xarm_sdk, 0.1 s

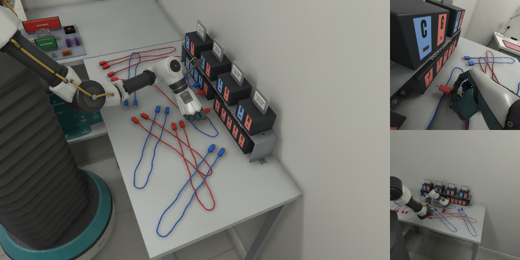R 408 -588 9, 30 -20 -93, -59 -81 -1, 0, tips 17 38 106, 21 52 108, 6 45 63, -10 43 56, -22 42 51. Base. Camera -321 -912 825, 60 28 -75, 48 -88 6
arm.set_servo_cartesian([407.8, -587.6, 9.0, -179.3, -21.0, -36.5])
arm.set_gripper_position(0)
arm.move_thumb(17.4, 38.5, 106.1)
arm.move_index(21.0, 51.8, 107.8)
arm.move_middle(6.3, 44.7, 62.7)
arm.move_ring(-10.3, 43.1, 56.0)
arm.move_little(-22.0, 41.7, 50.9)
base.move(0.0, 0.0, 0.0)

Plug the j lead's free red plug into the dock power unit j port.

arm.set_servo_cartesian([419.6, -595.7, -0.1, -179.5, -21.2, -36.2])
arm.move_thumb(19.1, 49.3, 100.1)
arm.move_index(20.8, 42.6, 101.7)
arm.move_middle(6.3, 44.5, 63.4)
arm.move_ring(-10.4, 43.4, 55.9)
arm.move_little(-21.6, 41.7, 50.9)
base.move(-0.3, -0.1, 0.0)
